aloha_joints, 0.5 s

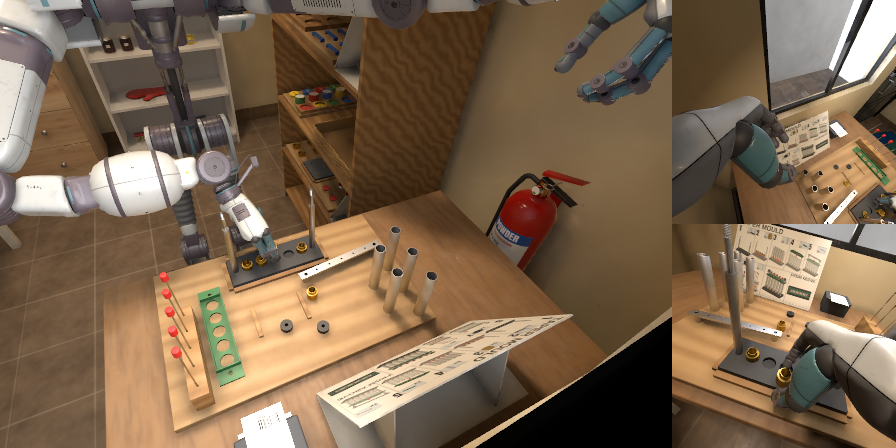R joints 61 29 -95 119 9 -74 106, 483 118 56, 3 33 -94, 100 -1 2, 25, tips 22 26 153, 22 89 154, 9 54 93. L joints 101 37 -19 27 59 -106 -12, 809 542 596, -26 -47 -85, -96 21 18, 42, tips 22 -27 153, 30 -89 155, 6 -89 154. Torso joints 561. Base. Camera 1145 -17 807, -63 32 -71, 41 91 4
[1.758, 0.638, -0.327, 0.474, 1.037, -1.844, -0.203, 0.36, 0.022, -0.027, 0.153, 0.030, -0.089, 0.155, 0.006, -0.089, 0.154, 1.066, 0.510, -1.656, 2.079, 0.154, -1.294, 1.856, 0.21, 0.022, 0.026, 0.153, 0.022, 0.089, 0.154, 0.009, 0.054, 0.093, 0.561, 0.000, 0.000, 0.000]

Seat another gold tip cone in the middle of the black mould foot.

[1.759, 0.637, -0.327, 0.473, 1.037, -1.844, -0.204, 0.36, 0.022, -0.026, 0.153, 0.030, -0.089, 0.155, 0.006, -0.090, 0.155, 1.070, 0.509, -1.649, 2.084, 0.162, -1.301, 1.852, 0.14, 0.021, 0.033, 0.153, 0.022, 0.083, 0.154, 0.009, 0.055, 0.093, 0.561, 0.000, 0.000, 0.000]
